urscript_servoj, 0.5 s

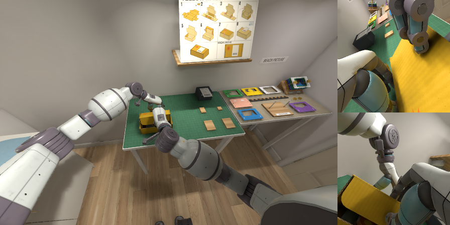R joints 31 25 -47 126 -31 -70 56, 617 -12 133, 58 2 -81, 81 1 58, 30, tips 21 34 152, 30 83 154, 6 85 154. L joints 73 28 -65 80 82 -61 -42, 741 -4 50, 0 0 -100, -15 99 0, 31, tips 20 -32 154, 30 -83 154, 6 -83 154. Torso joints 516. Base. Head -9 49. Camera 166 -11 686, 65 -10 -75, -15 -99 0
servoj([0.5363, 0.4320, -0.8279, 2.2007, -0.5350, -1.2207, 0.9781]) # right
rq_move(191) # right
set_thumb([0.021, 0.034, 0.152]) # right
set_index([0.030, 0.083, 0.154]) # right
set_middle([0.006, 0.085, 0.154]) # right
servoj([1.2664, 0.4822, -1.1366, 1.3917, 1.4392, -1.0682, -0.7389]) # left
rq_move(189) # left
set_thumb([0.020, -0.032, 0.154]) # left
set_index([0.030, -0.083, 0.154]) # left
set_middle([0.006, -0.083, 0.154]) # left
set_torso([0.516])
set_base([0.000, 0.000, 0.0000])
set_head([-0.1498, 0.8514])

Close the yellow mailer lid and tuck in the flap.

servoj([0.4881, 0.4432, -0.8404, 2.1743, -0.6408, -1.1450, 1.0398]) # right
rq_move(195) # right
set_thumb([0.021, 0.035, 0.152]) # right
set_index([0.030, 0.082, 0.154]) # right
servoj([1.2663, 0.4825, -1.1368, 1.3928, 1.4373, -1.0663, -0.7368]) # left
rq_move(191) # left
set_thumb([0.024, -0.033, 0.153]) # left
set_middle([0.006, -0.084, 0.154]) # left
set_base([0.000, 0.000, -0.0002])
set_head([-0.1509, 0.8512])
